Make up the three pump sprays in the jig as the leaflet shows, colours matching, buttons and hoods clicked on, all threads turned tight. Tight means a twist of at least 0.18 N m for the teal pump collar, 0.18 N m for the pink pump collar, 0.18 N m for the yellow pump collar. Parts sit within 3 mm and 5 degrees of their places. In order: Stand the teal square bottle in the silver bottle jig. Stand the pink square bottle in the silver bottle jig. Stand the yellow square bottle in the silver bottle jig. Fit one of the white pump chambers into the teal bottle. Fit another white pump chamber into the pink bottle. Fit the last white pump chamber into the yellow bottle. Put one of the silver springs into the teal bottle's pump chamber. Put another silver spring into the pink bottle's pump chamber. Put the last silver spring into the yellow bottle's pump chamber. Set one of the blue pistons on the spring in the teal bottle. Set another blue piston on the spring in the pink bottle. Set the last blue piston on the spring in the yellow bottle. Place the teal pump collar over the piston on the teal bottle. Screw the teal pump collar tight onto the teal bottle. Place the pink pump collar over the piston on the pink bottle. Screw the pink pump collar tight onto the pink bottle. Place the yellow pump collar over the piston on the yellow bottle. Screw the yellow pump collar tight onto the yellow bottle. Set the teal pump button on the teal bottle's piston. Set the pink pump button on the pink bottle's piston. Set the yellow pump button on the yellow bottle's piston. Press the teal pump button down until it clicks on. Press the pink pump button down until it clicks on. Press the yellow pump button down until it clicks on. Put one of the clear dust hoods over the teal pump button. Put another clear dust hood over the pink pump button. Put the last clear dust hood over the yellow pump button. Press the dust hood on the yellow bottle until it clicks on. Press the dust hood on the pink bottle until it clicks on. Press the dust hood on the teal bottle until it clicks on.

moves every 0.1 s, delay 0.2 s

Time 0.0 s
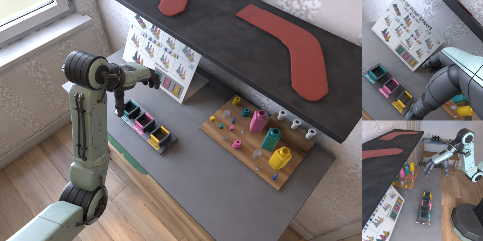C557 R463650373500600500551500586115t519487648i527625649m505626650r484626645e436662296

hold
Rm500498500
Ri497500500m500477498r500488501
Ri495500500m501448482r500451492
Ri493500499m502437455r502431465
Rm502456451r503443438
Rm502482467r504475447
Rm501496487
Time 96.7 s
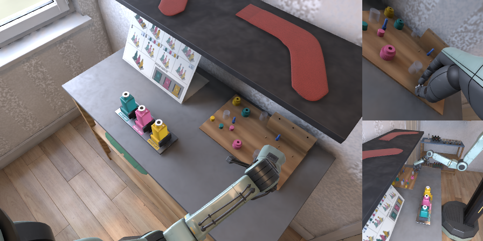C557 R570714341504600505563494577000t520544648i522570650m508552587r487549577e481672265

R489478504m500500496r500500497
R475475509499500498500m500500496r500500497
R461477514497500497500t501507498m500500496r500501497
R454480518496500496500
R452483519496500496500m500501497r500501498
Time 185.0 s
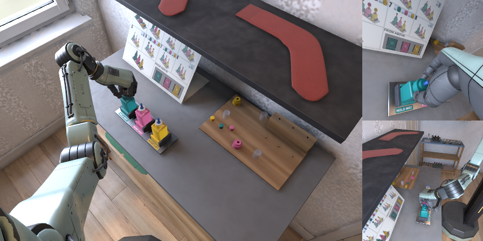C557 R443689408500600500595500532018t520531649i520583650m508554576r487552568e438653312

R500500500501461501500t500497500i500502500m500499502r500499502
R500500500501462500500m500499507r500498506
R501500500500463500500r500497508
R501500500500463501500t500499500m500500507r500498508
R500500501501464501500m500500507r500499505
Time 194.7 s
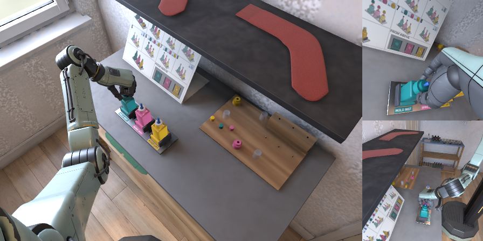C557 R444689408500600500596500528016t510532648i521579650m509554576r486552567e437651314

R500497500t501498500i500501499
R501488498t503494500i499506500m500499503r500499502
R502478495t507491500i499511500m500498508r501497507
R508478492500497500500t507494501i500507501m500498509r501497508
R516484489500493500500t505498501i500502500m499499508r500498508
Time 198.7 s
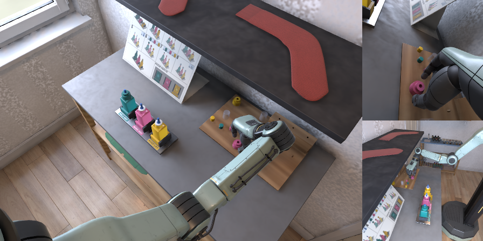C557 R553713366500600500469500595028t519523649i520589650m508553589r487548579e500659285

hold
hold
Rt501501500
Rt501505500i500496500
R500500499t500505500
Rt500505500i500496500
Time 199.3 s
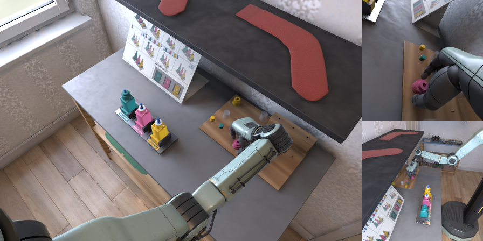C557 R552715366500600500469500595027t520525649i520588650m508553589r487548579e500659285

Rt500504500i500496500
Rt500504500i500496500
Rt500504500i500496500
Rt499504500i500496500
Rt500501500i500499500
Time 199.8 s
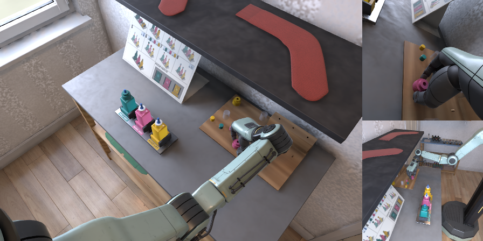C557 R553715366500600500469500595018t520531649i520583650m508553589r487548579e500659285

Rt501505499i501495499m500500499r500500499
Rt501510497i501490497m500500496r500500496
Rt501512497i501488497
R499499500m500500496r500500496
R495491501t501512497i502489498m500500496r500500497
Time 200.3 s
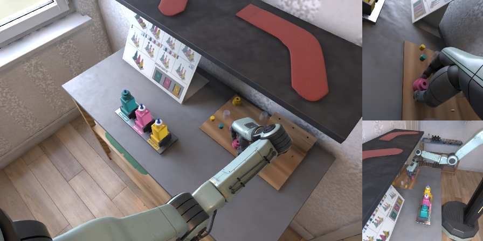C557 R553715366500600500469500595015t520533648i520581649m508553587r487548577e500659285

R488480503m500500496r500500497
R476476506500498500500m500500496r500501497
R463477509500497500500
R456479512500497500500i501488497m500500496r500501497
R454482512500497501500
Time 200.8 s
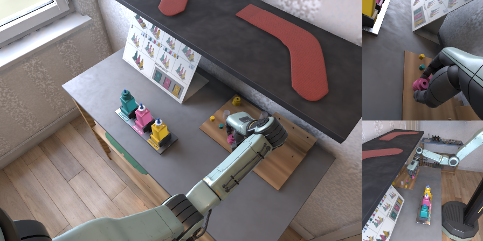C557 R542705369501600500467500594014t519534648i521581650m508553580r487549571e494662284

R454484512500497501500m500501497r500501497
R454484512500497501500
R454484512500497501500
R454484512500496501500r500501499
R454484512499496501500
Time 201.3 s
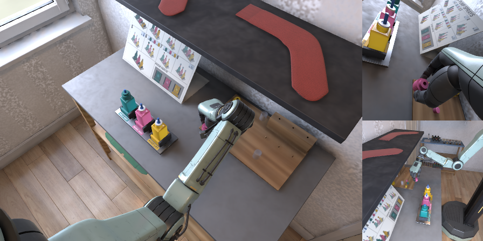C557 R517696376500600500462500592015t519534648i520581650m508554576r486550568e483666285

R454482513500497500500
R455481514500497500500
R456481514500497501500
R456480515500497501500
R457479516500497501500
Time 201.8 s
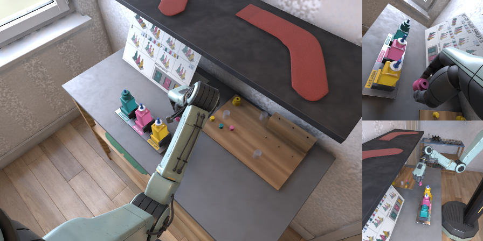C557 R494687382501600500457501590015t519534648i520581650m508554576r486551567e477667287

R457479516500496501500
R457481516500496501500
R462485514
R470489511
R482494506
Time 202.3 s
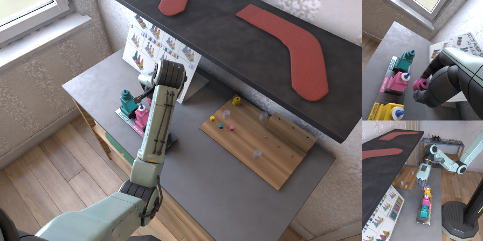C557 R468676391500600499451501587015t519534648i520581650m508554576r486551567e468663297

R494498502
hold
hold
R498506497501499499500
R495511495
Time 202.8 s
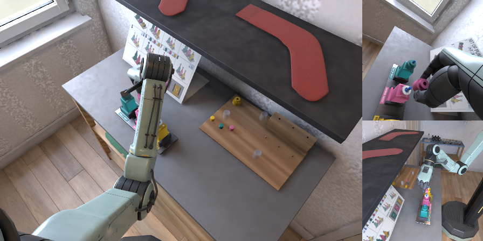C557 R464674393500600500451500587015t519534648i520581650m508554576r486551567e467663299

R494514494501500499500
R495515495
R497514497
R499511499
R500508500
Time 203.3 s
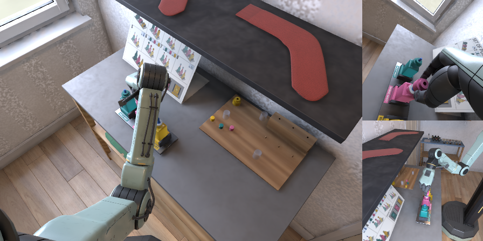C557 R461681391501600501451500587015t519534648i520581650m508554576r486551567e465666294

R500506500500499500500
R500505500500493500500
R500504500500487500500
R500503500500484500500
R500504500500482500500
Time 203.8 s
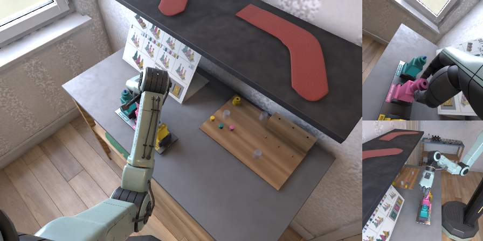C557 R461685391501600501442500582015t519534648i520581650m508554576r486551567e465666293

R500504501500481500500
R500503501500481500500
R500503500500482500500t502511497
R500503500500483500500
R500502500500490500500
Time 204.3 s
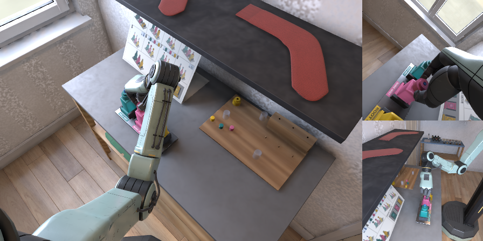C557 R461687391501600502417500556015t520534648i520581650m508554576r486551567e469662300

R500502500
hold
hold
hold
R500500500500513500500
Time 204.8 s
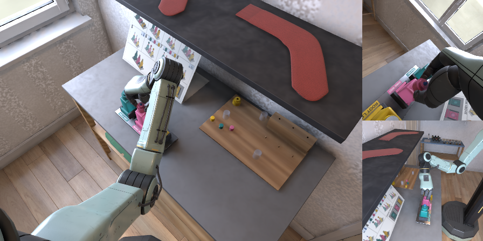C557 R461688391501600502413500549015t520533648i520581650m508554576r486551567e469660302

R500500499500528500500
R500500498500536500500
R500500498500539500500
R499501499500540500500
R499501500500539499500
